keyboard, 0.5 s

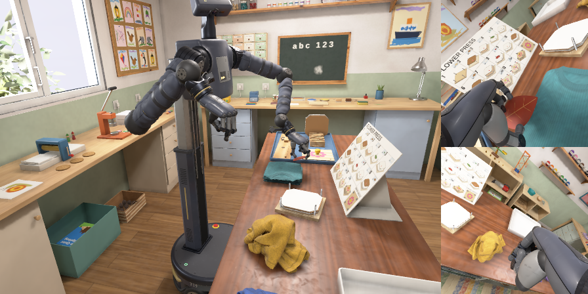R 3 258 806, 0 100 0, 90 0 -43, 0, tips 21 44 80, 17 48 125, 6 43 74, -10 40 66, -22 39 60. L 386 548 1308, 15 98 -14, -60 21 78, 36, tips 15 -12 112, 15 -81 113, 6 -45 63, -10 -42 56, -22 -42 51. Base. Camera 629, -2 34 94, 100 5 0

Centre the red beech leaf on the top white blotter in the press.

R> a7 L> a5 r2 x15 B 1 0 -15.1
